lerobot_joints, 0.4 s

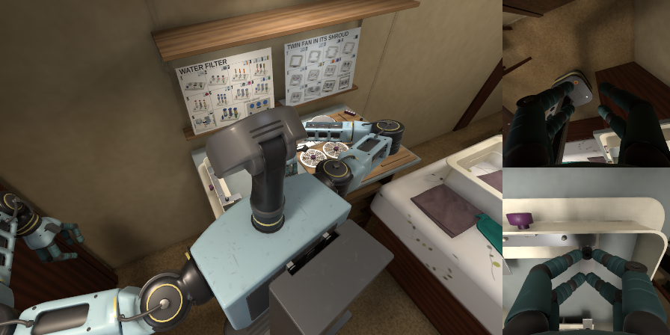R joints 91 92 -101 129 -93 79 50, 349 -334 66, 1 9 -100, -97 23 1, 11, tips 18 -12 131, 19 15 131, -19 6 129, -19 -8 129. L joints 121 73 -118 83 -72 96 -22, 453 444 178, -9 -15 -98, 86 -50 0, 33, tips 18 25 131, 19 -25 131, -19 -25 131, -19 25 131. Torso joints 647. Base. Camera -153 162 828, 59 -38 -72, -59 -81 -6
{"right_j1.pos": 90.8, "right_j2.pos": 92.4, "right_j3.pos": -100.8, "right_j4.pos": 128.8, "right_j5.pos": -92.9, "right_j6.pos": 78.6, "right_j7.pos": 49.5, "right_grip.pos": 10, "right_thumb_x.pos": 18.3, "right_thumb_y.pos": -12.0, "right_thumb_z.pos": 130.5, "right_index_x.pos": 18.6, "right_index_y.pos": 14.8, "right_index_z.pos": 130.5, "right_middle_x.pos": -18.6, "right_middle_y.pos": 6.5, "right_middle_z.pos": 128.6, "right_ring_x.pos": -18.6, "right_ring_y.pos": -8.4, "right_ring_z.pos": 128.9, "left_j1.pos": 121.2, "left_j2.pos": 73.0, "left_j3.pos": -118.4, "left_j4.pos": 82.8, "left_j5.pos": -72.2, "left_j6.pos": 96.5, "left_j7.pos": -21.6, "left_grip.pos": 30, "left_thumb_x.pos": 18.5, "left_thumb_y.pos": 24.7, "left_thumb_z.pos": 131.2, "left_index_x.pos": 18.6, "left_index_y.pos": -24.5, "left_index_z.pos": 130.9, "left_middle_x.pos": -18.6, "left_middle_y.pos": -24.8, "left_middle_z.pos": 131.0, "left_ring_x.pos": -18.6, "left_ring_y.pos": 24.9, "left_ring_z.pos": 131.1, "t1.pos": 646.8, "forward.pos": 0.0, "left.pos": 0.0, "turn_left.pos": 0.0}

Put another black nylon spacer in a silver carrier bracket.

{"right_j1.pos": 89.3, "right_j2.pos": 91.7, "right_j3.pos": -101.8, "right_j4.pos": 128.4, "right_j5.pos": -94.7, "right_j6.pos": 76.9, "right_j7.pos": 50.1, "right_grip.pos": 0, "right_thumb_x.pos": 18.3, "right_thumb_y.pos": -7.6, "right_thumb_z.pos": 129.3, "right_index_x.pos": 18.6, "right_index_y.pos": 8.9, "right_index_z.pos": 128.7, "right_middle_x.pos": -18.6, "right_middle_y.pos": 5.6, "right_middle_z.pos": 128.3, "right_ring_x.pos": -18.6, "right_ring_y.pos": -7.8, "right_ring_z.pos": 128.7, "left_j1.pos": 121.2, "left_j2.pos": 73.0, "left_j3.pos": -118.4, "left_j4.pos": 82.8, "left_j5.pos": -72.2, "left_j6.pos": 96.5, "left_j7.pos": -21.6, "left_grip.pos": 29, "left_thumb_x.pos": 18.4, "left_thumb_y.pos": 24.7, "left_thumb_z.pos": 131.2, "left_index_x.pos": 18.6, "left_index_y.pos": -24.6, "left_index_z.pos": 130.9, "left_middle_x.pos": -18.6, "left_middle_y.pos": -24.9, "left_middle_z.pos": 131.0, "left_ring_x.pos": -18.6, "left_ring_y.pos": 24.9, "left_ring_z.pos": 131.0, "t1.pos": 646.8, "forward.pos": 0.0, "left.pos": -0.1, "turn_left.pos": 0.0}
